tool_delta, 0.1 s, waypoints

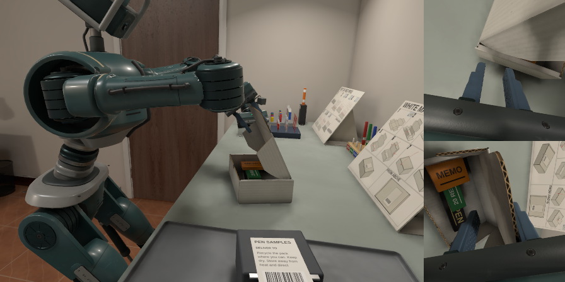R 137 164 802, 62 78 3, 78 -62 4, 46. L 171 265 928, 16 83 -53, -98 7 -19, 28. Base. Camera 1165, 0 27 96, 100 -1 0

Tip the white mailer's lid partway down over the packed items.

R500500501500500500501 L506492510485491510501 B501500500
